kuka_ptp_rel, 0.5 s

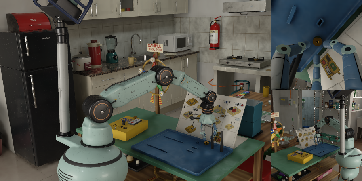R joints 19 62 57 2 56 -23, 620 -212 57, 0 0 -100, 100 6 0, 35, tips 0 -25 147, 22 13 147, -22 13 147. Torso joints 313. Base. Camera -834 -1096 804, 68 69 -26, 70 -71 -5

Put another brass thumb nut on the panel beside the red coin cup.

PTP_REL {A1 -0.16, A2 1.33, A3 0.18, A4 0.03, A5 -1.52, A6 0.09}
GRIP(35.0)
